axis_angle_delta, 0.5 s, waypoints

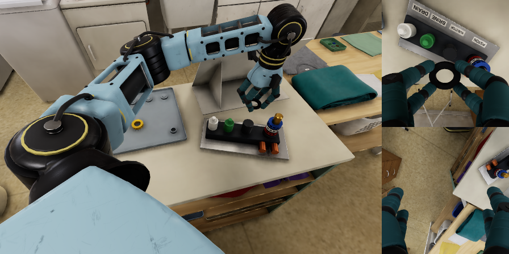R 541 -179 489, 0 0 -100, 0 100 0, 112, tips 19 -66 131, 19 66 131, -19 66 131, -19 -66 131. L 524 212 202, -1 0 -100, 89 -45 -1, 26, tips 19 20 130, 19 -22 131, -19 -21 131, -19 20 131. Base. Head 46 52. Camera 107 55 598, 42 44 -79, 72 -69 0

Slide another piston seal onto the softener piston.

right position: 0.0 -0.1 0.0; rotation: 0.68 0.70 0.21 0.1
left position: 6.1 -7.1 -1.0; rotation: -0.08 -0.99 -0.07 0.8; gripper: 1.1; thumb: -0.1 -1.3 -0.4; index: 0.1 2.1 -0.8; middle: 0.1 2.1 -0.8; ring: 0.1 -1.9 -0.7
base: 0.0 0.0 0.0
head: -0.1 0.0
